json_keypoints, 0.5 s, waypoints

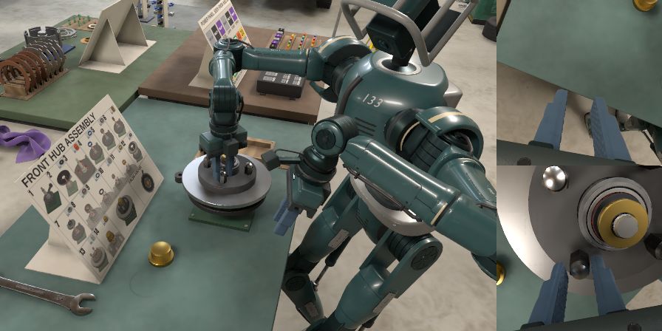R 418 -77 162, -1 0 -100, -96 -27 1, 25. L 395 247 273, 31 -11 -94, -35 -94 -1, 25. Base. Camera 679 826 845, -28 -77 -57, -95 30 6
{"right": {"points": [418.9, -77.8, 282.2, 439.4, -71.2, 162.0, 396.0, -83.5, 162.4]}, "left": {"points": [357.8, 260.7, 386.5, 387.3, 226.3, 273.1, 403.1, 268.6, 273.4]}, "base": [0.0, 0.0, 0.000]}

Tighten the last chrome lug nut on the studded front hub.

{"right": {"points": [418.5, -79.1, 294.2, 421.1, -57.1, 174.1, 413.1, -101.4, 174.3]}, "left": {"points": [358.0, 261.5, 386.5, 387.5, 227.1, 273.2, 403.3, 269.3, 273.5]}, "base": [-0.1, -0.2, 0.000]}
